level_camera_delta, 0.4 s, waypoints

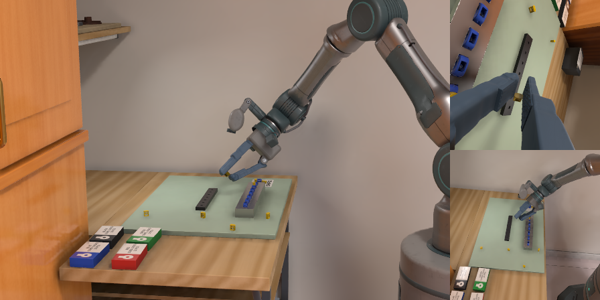R -3 456 1881, -70 63 -34, -69 -72 9, 12. Base. Camera 536, 0 21 98, 100 1 0

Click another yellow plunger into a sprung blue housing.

R525501495444558509497 B500500500
